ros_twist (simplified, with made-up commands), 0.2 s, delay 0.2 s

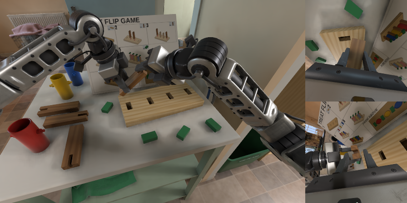R 504 -18 162, 68 55 -49, 14 -75 -65, 43. L 528 51 103, 20 -31 -93, 98 0 20, 39. Base. Camera 123 -7 377, 74 -6 -67, -9 -100 0

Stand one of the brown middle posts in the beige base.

right_twist: {linear: {x: 0.034, y: 0.026, z: -0.026}, angular: {x: 0.00, y: 0.00, z: 0.00}}
right_gripper: {position: 0.043}
left_twist: {linear: {x: 0.000, y: 0.000, z: 0.000}, angular: {x: 0.00, y: 0.00, z: 0.00}}
left_gripper: {position: 0.028}
cmd_vel: {linear: {x: 0.000, y: 0.000}, angular: {z: 0.00}}
